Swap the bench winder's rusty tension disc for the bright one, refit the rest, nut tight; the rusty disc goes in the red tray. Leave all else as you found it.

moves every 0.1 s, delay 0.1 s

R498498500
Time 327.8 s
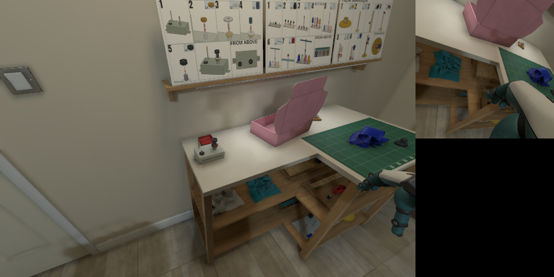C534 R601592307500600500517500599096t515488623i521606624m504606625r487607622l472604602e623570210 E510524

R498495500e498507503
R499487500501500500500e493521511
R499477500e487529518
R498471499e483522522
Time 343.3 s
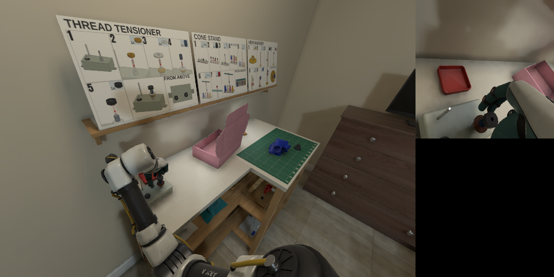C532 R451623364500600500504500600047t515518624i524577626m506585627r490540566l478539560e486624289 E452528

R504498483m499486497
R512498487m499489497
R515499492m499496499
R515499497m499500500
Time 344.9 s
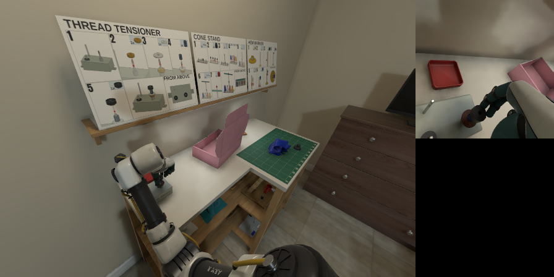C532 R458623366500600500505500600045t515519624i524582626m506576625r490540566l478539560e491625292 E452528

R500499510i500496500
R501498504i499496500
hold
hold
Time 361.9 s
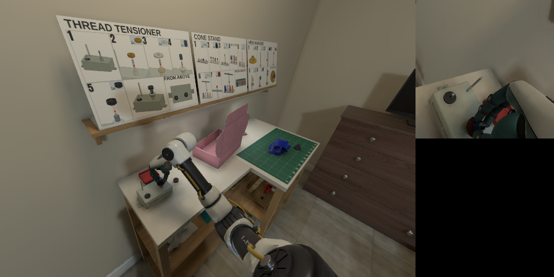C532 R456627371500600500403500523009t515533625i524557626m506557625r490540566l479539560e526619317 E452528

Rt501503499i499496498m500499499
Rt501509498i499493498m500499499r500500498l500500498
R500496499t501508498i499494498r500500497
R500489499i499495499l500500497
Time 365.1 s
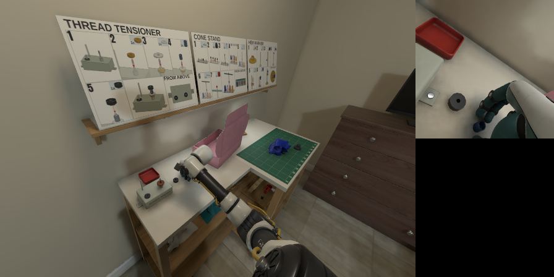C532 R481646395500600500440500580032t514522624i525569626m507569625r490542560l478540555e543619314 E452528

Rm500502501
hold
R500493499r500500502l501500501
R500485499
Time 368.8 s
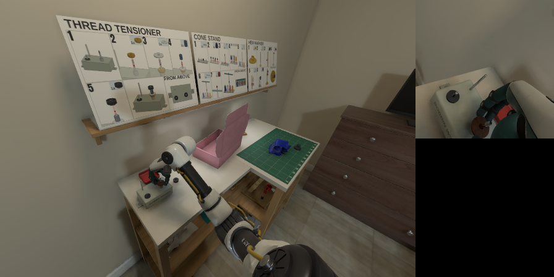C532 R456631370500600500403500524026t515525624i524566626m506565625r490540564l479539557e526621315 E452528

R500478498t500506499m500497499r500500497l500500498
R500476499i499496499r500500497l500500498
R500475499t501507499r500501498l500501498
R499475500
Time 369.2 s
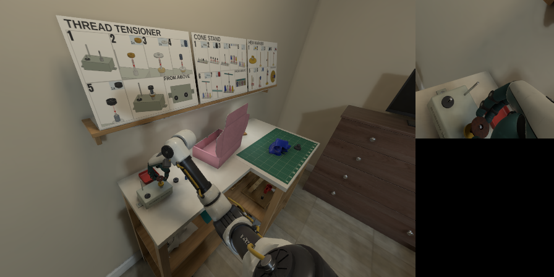C532 R456623370500600500403500524026t515524624i524565626m506565625r490540560l479540554e525618318 E452528

R497475502500499500500
R494479506500498500500
R489489511500497500500
R484501516500497500500
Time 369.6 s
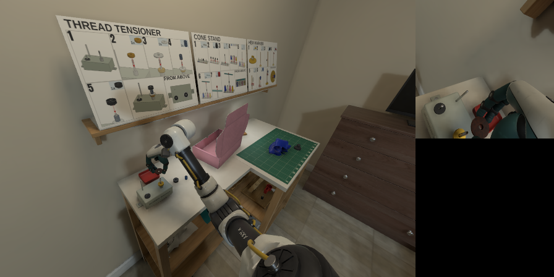C532 R455614372500600500403500522026t515524625i523565626m506565625r490541559l479541553e521614322 E452528

R478516523501496500500
R475527527501495500500t500508498r500501499
R473536529501495500500t500509498i500495499
R474539528501496500500t500510498m500496499r500501498l500500499
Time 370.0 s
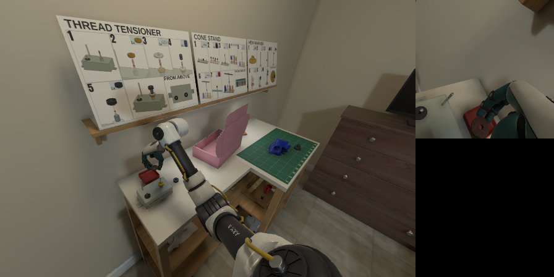C532 R446620381500600500401500517026t515524625i523565626m506565625r490541559l479541553e509610322 E452528

R478538525
R482532520501499500500i499495498r500501498l500501498
R487523514t501509498
R492515508
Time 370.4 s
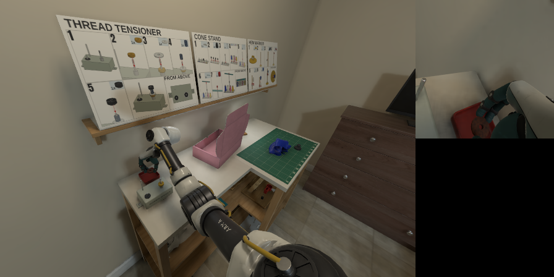C532 R437635391500600499401500512025t515525624i524565626m506565626r490542557l478541552e498603323 E452528

R497507503
Rt501507499i499496499m500497499
Rr499500501l500499501
hold
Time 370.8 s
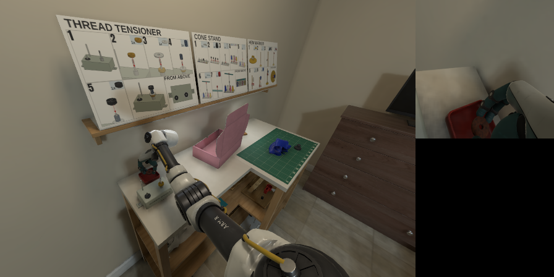C532 R435640394500600500401500512026t515524624i524565625m506565626r490543556l478542551e495600324 E452528

Rl501499502
R499501499r500500501
R498506500501499500500
R499509500
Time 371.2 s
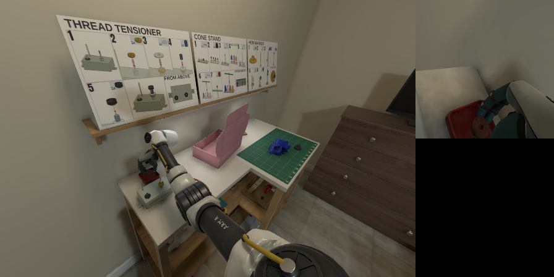C532 R435640394500600500401500513026t515524625i523565625m506565626r490542558l479541553e495600324 E452528

R500510499
R500507498
hold
hold
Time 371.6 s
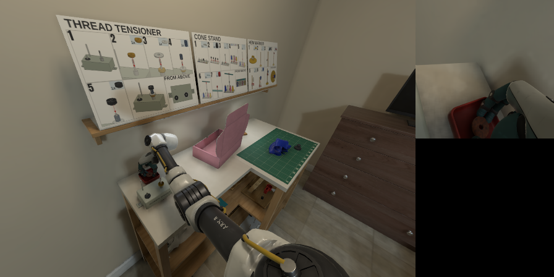C532 R434645394500600500401500512026t515524625i523565625m506565626r490542558l479541553e495600323 E452528

hold
Rt501505499i500498499m500498499
Rt500501500i500499500m500499500
Rt500498500i500502500m500502500
Rt500496500i500504500m500504500
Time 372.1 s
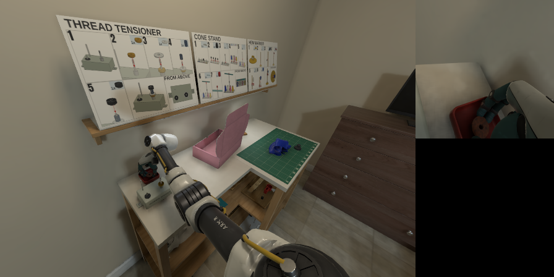C532 R434645394500600501401500512027t515524625i524566625m506565626r490542558l479541553e495600323 E452528

Rm500504500
Rt500498500
Rt500501500i500502500m500502500
Rt500501500m500502500
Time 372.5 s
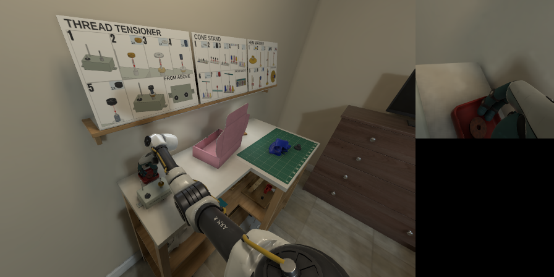C532 R434645395500600501401500512034t515520625i524569625m506569626r490542558l479541553e495600323 E452528

R501495499
R501489499
R501482498m500501500r500500502l500500502
R503480498t500501500r500498503l500500503
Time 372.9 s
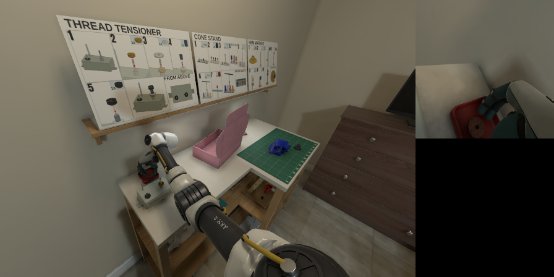C532 R435643395500600501401500512035t515521625i524571625m506571626r490542558l479541553e495600323 E452528

R509481499500501500500r500499503
R519481500500503500500l500500503
R528481500501505500500t500501500r500500502
R533483499502508500500r500500502
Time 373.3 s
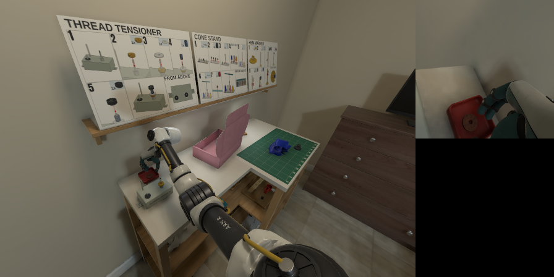C532 R440635395500600501401500515034t515522625i524571625m507571626r490541562l478541557e498601324 E452528

R533486496503511500500r500500502l500500501
R532488493503514500500r500500502
R532489489504515500500r500500502l500499501
R532490486504516499500
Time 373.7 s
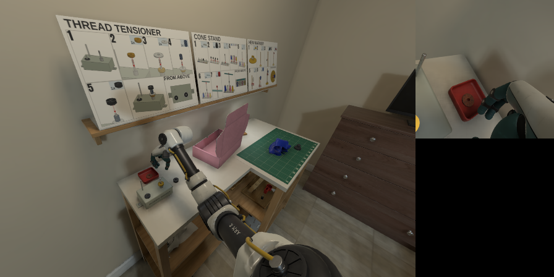C532 R453630394500600506405499531034t515522625i524571625m507571626r490541564l478541558e512610323 E452528

R531491483504517499500r500499501
R529492480505518500500r500499501l501499501
R528494478505518500500
R527494476505519499500
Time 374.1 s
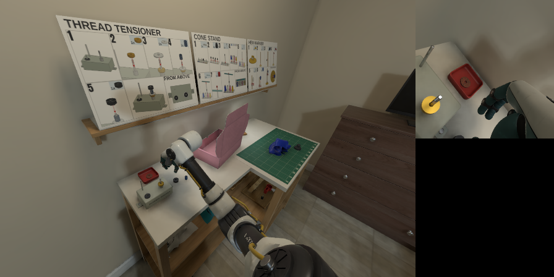C532 R466627387503599513415496553034t515522625i524571625m507571626r490540566l478539559e529618318 E452528

R525495475505519499500
R524496475505519499500
R523497474505519499500
R522497473505519499500
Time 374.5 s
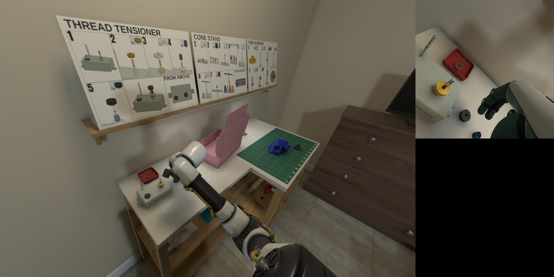C532 R476626378508598519432491573033t515523625i524571625m507571626r490540566l479539559e540623311 E452528

R522498472505519499500
R522498471504519499500
R522499470504518499500
R521500469504518499500
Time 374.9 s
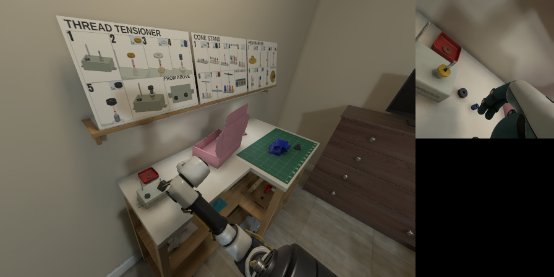C532 R486625367513597523454486588033t515523625i524571625m507571626r490540566l479539559e541630300 E452528

R521500469504517499500
R522500468504515498500
R521500470503513498500
R517501475502510499500
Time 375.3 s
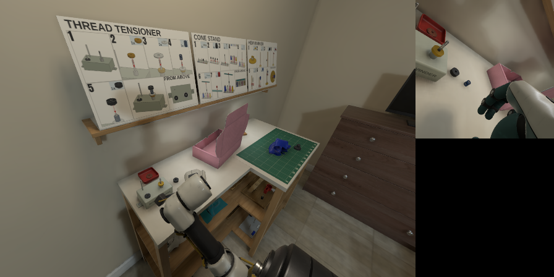C532 R495625355519595525475480595033t515523625i524571625m507571626r490540566l479539559e536638284 E452528

R512501482501506499500
R506500490
hold
hold
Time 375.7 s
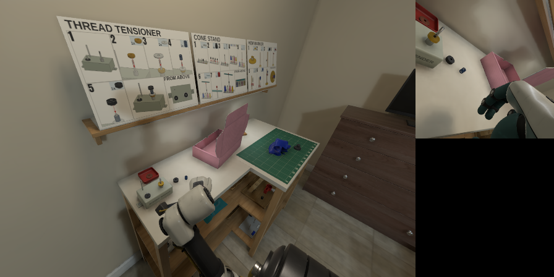C532 R500626349521594525482478596033t515523625i524571625m507571626r490540566l479539559e534640274 E452528

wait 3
R499499499
hold
R498499499
hold
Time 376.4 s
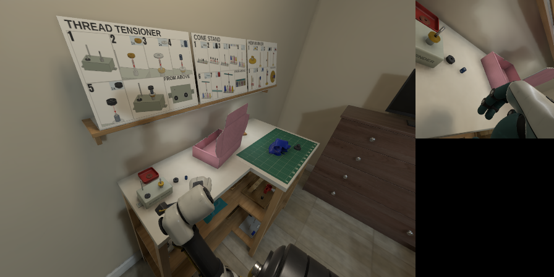C532 R499626349521594525482479596033t515523625i524571625m507571626r490540566l479539559e534640274 E452528

hold
hold
hold
R500498499 B500496500
B501489499
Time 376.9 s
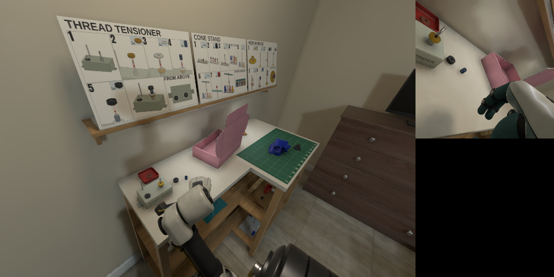C532 R499626349521594525482479596033t515523625i524571625m507571626r490540566l479539559e533640273 E452528

B502482499
B502476498
B502470498
B503464497
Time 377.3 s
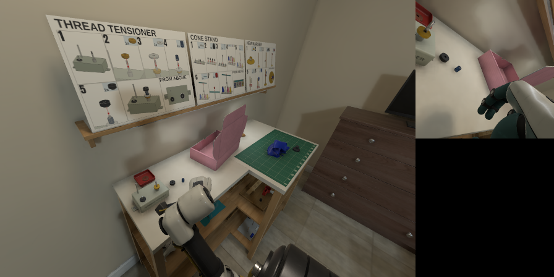C532 R500626349522594525482479596033t515523625i524571625m507571626r490540566l479539559e534640274 E452528

B503459497
B503455497
B504450497
B504447496
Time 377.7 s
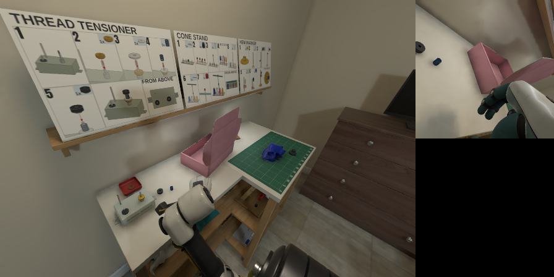C532 R500626349522594525482479596033t515523625i524571625m507571626r490540566l479539559e534640274 E452528

B504445496
B504443496
B504443496
B505442495
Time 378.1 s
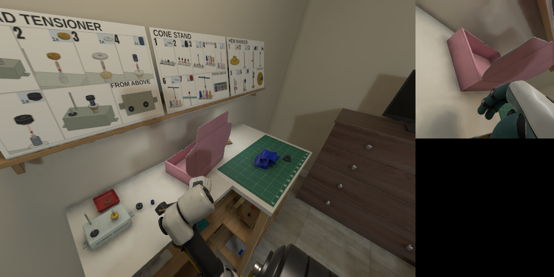C532 R499626349521594525482479596033t515523625i524571625m507571626r490540566l479539559e534640274 E452528

B505442495
B504443496
B504446497
B504449496
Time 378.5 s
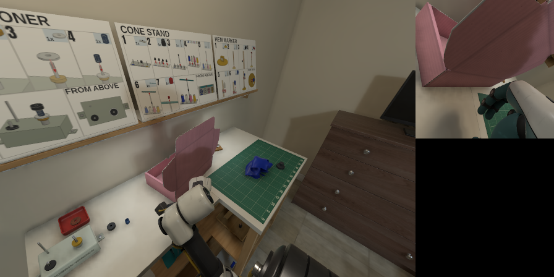C532 R499626349521594525482479596033t515523625i524571625m507571626r490540566l479539559e533640273 E452528

B504452496
B503457497
B503461498
B503466498
